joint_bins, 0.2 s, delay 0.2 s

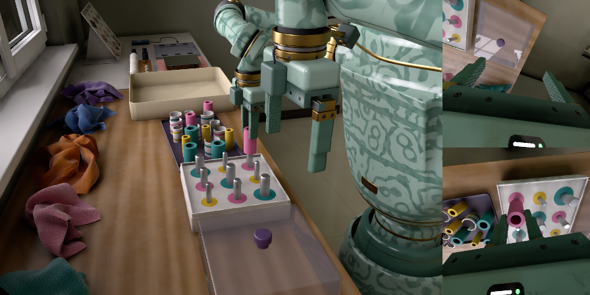R joints 123 40 -97 124 -110 105 -130, 431 -138 147, 0 -1 -100, 0 100 -1, 31. L joints 141 41 -99 91 163 -130 98, 528 229 309, 0 0 -100, 0 100 0, 110. Torso joints 182. Base. Camera 774 638 552, -29 -83 -47, -94 34 -2

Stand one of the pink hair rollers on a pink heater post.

122 128 124 129 122 122 132 59 128 128 128 128 128 128 128 255 128 128 128 128
